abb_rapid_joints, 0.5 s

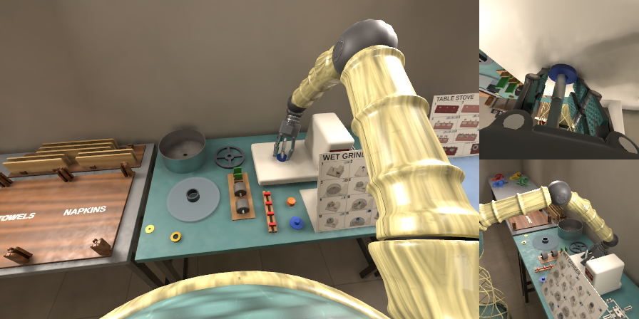R joints 109 11 1 67 9 -78 17, 786 -279 929, -54 32 -78, -51 -86 0, 46. Torso joints 765. Base. Camera 130 -10 1614, 69 -8 -72, -12 -99 0
MoveAbsJ [109.0,10.6,0.9,67.3,9.4,-77.8,17.0], vmax, fine, tool0;
g_MoveTo 46.3;
Set_torso [765.4];
Set_base [0.0,0.0,0.0];

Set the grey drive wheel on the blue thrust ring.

MoveAbsJ [109.1,10.7,0.8,66.8,9.4,-78.3,17.0], vmax, fine, tool0;
g_MoveTo 58.4;
Set_base [0.2,0.0,0.0];
